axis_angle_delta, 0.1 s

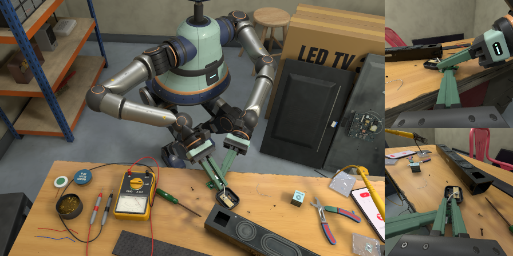R 570 -369 751, 88 -5 -47, -5 -100 0, 11. L 539 -334 742, 36 -91 -20, -93 -37 1, 0. Camera 868 -744 1521, -51 44 -74, 65 76 0

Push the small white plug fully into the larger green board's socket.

right position: -0.2 0.0 -0.7; rotation: 0.23 0.97 0.02 1.2; gripper: 0.0
left position: 0.0 0.0 -0.7; rotation: 0.86 0.50 -0.14 1.0; gripper: 0.1
